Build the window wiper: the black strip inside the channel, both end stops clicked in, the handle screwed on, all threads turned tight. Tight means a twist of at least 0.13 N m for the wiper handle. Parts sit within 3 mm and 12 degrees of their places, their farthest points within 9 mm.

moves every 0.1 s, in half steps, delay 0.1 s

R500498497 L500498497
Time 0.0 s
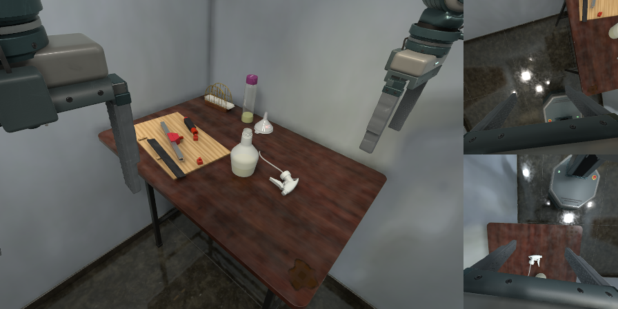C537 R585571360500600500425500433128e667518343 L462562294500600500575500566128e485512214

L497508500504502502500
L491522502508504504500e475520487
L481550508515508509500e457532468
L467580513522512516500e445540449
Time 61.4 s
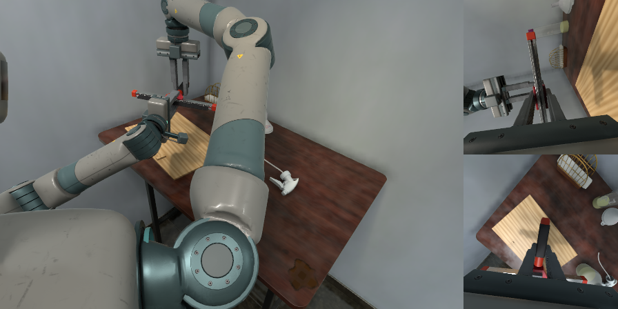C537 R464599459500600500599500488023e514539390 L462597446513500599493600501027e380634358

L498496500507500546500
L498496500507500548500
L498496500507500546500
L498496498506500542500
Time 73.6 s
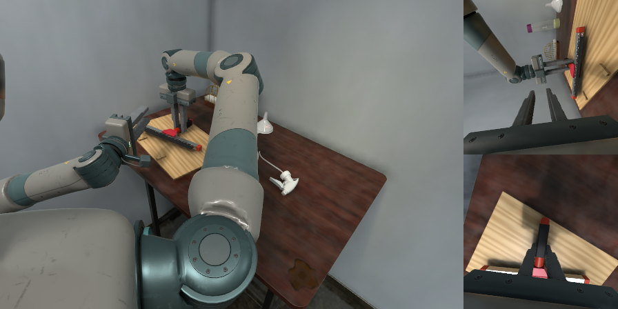C537 R460640464502600499589498455023e510559398 L442602425513500599498600500030e355634354

hold
hold
L500498498
R500492496
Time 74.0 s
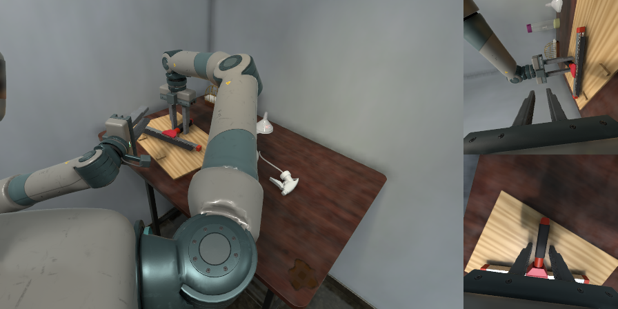C537 R460641464502600498589497455044e510560398 L442602425513500599498600500030e355634354

R498482496
R498462498
R498436498
R500410498500500500516e487460487
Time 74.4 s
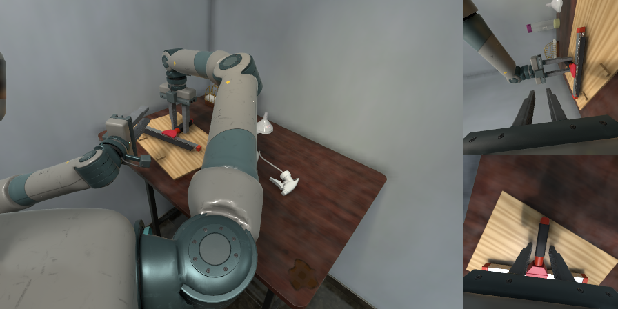C537 R460639464502600497589497455044e510559398 L442602425513500599498600500030e355634354

R500390496
R498390496
R498408496500500500500
R498438496
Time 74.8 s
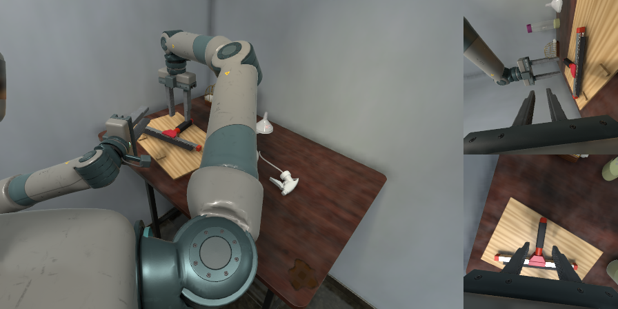C537 R461624464502600497589497455060e508551396 L442602425513500599498600500030e355634354

R500466498
hold
hold
hold
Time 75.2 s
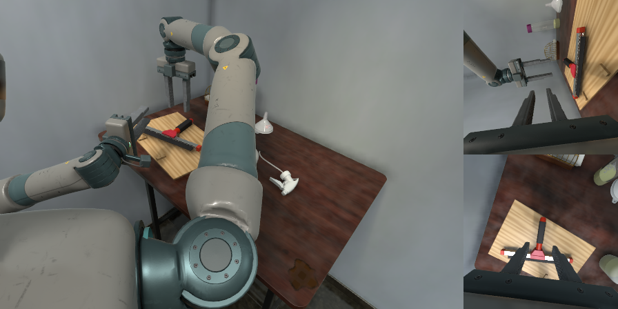C537 R460616464502600497589497455060e507548395 L442602425513500599498600500030e355634354

hold
hold
hold
hold
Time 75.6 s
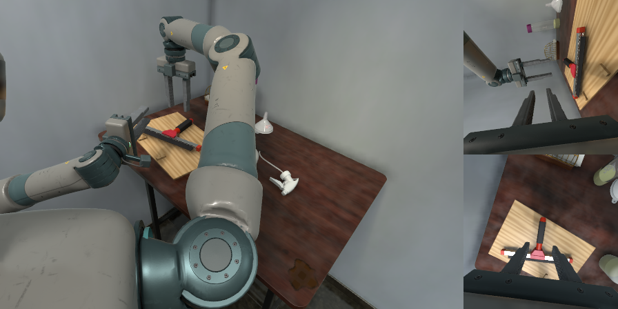C537 R460616464502600497589497455060e507548395 L442602425513500599498600500030e355634354

hold
hold
hold
hold
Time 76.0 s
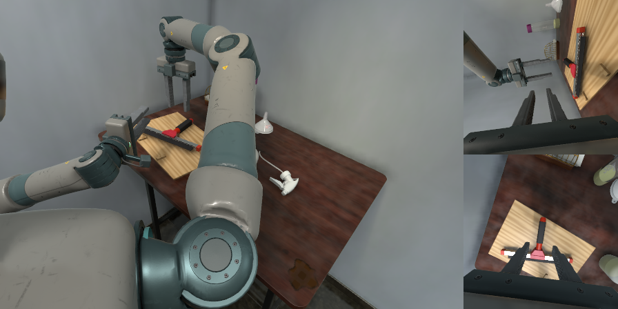C537 R460616464502600497589497455060e507548395 L442602425513500599498600500030e355634354

done
